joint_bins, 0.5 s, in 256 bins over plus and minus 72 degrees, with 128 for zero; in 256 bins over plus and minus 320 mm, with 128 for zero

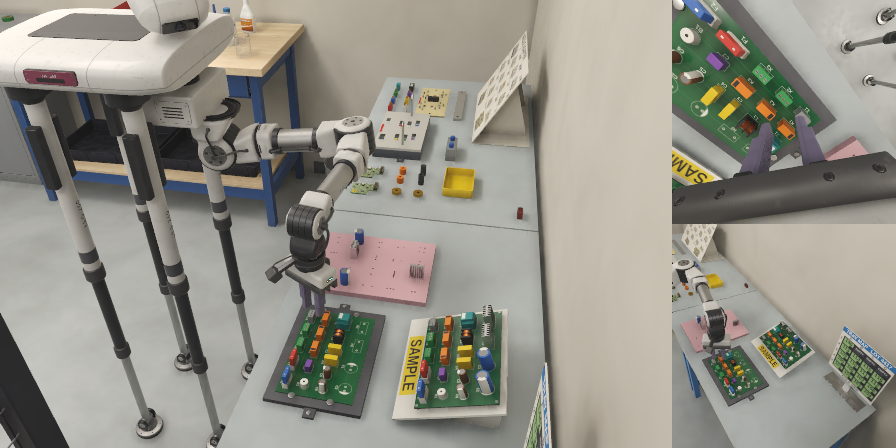R joints -7 98 89 106 83 89 20, 579 -353 68, 1 0 -100, -87 49 -1, 29. Torso joints 630. Base. Camera 885 -1240 952, -22 78 -58, 97 24 -4

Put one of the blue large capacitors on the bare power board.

86 125 123 155 129 131 190 81 128 128 128 128
